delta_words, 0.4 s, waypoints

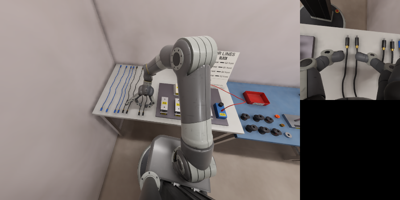R -52 673 376, -18 82 -55, -98 -13 14, 23, tips 0 -24 158, 30 125 157, 0 22 160, -30 122 159. Base. Head 13 57. Camera 1547, 0 84 54, 100 0 0

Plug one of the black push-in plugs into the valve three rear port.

R left 3 down 35 near 27 tipnear 1 open 1t500500500i500500499m500500500r500504496 B500500500
